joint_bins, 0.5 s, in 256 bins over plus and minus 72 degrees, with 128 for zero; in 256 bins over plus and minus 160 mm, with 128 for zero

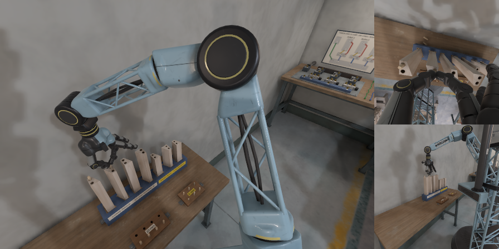R joints -4 36 61 100 -38 67 122, 509 457 339, 5 -5 -100, 71 -70 7, 0, tips 0 -13 176, 30 116 164, 0 6 177, -30 116 164. Torso joints 467. Base. Camera 24 191 909, 77 -10 -64, -13 -99 0

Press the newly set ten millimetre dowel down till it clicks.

134 121 133 135 132 127 126 5 128 120 130 128 131 126 128 140 130 128 129 128 129 128 128 128
